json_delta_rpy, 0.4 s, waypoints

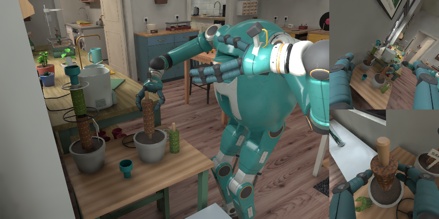R 510 11 248, 44 68 -59, 84 -54 0, 51, tips 0 -34 145, 12 34 147, -12 34 146. L 456 421 534, 52 -85 -7, -75 -50 44, 126, tips 0 75 145, 12 -74 147, -12 -74 147. Base. Camera 765 943 665, -30 -86 -41, -94 35 -4

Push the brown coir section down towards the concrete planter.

{"right": {"position": {"x": 0.9, "y": 0.4, "z": 2.3}, "rotation": {"roll": -9.0, "pitch": 5.8, "yaw": -0.5}, "grip": 0.56, "thumb": {"thumb_x": 0.0, "thumb_y": -10.3, "thumb_z": -0.1}, "index": {"index_x": 0.0, "index_y": 9.9, "index_z": -0.1}, "middle": {"middle_x": 0.0, "middle_y": 8.8, "middle_z": -0.1}}, "left": {"position": {"x": -0.2, "y": -0.1, "z": 1.0}, "rotation": {"roll": 0.0, "pitch": -0.1, "yaw": -0.2}}, "base": {"forward": -0.2, "left": -0.2, "turn_left": 0.0}}
